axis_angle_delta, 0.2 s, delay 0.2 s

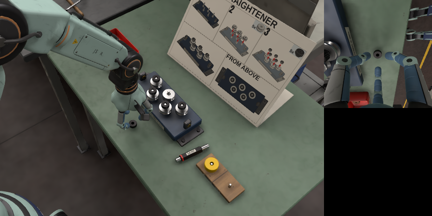R 428 -12 50, 0 0 -100, -74 68 0, 40, tips 0 -28 146, 24 14 147, -24 14 147. Base. Camera 108 -456 876, 41 40 -82, 70 -72 -1

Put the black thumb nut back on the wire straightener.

position: 0.1 0.1 -2.2; gripper: 4.0; thumb: 0.0 0.0 0.0; index: 0.0 0.0 0.0; middle: 0.0 0.0 0.0
base: 0.0 0.0 0.0
